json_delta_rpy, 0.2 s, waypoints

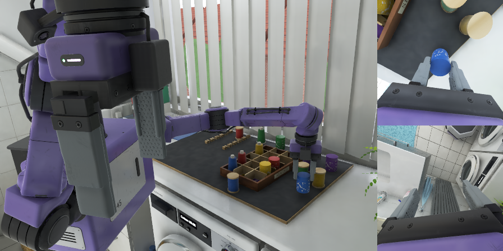R 404 -409 494, 0 0 -100, 0 100 0, 94. L 590 352 93, 0 0 -100, 100 -1 0, 42. Base. Camera 546 -631 622, -32 89 -33, 95 31 -7

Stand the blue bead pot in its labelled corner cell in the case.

{"right": {"position": {"x": -1.4, "y": -0.4, "z": 0.2}, "rotation": {"roll": 0.0, "pitch": 0.0, "yaw": -0.9}}, "left": {"position": {"x": -9.4, "y": 28.5, "z": 40.0}, "rotation": {"roll": 0.8, "pitch": -0.1, "yaw": 0.0}, "grip": 0.34}}
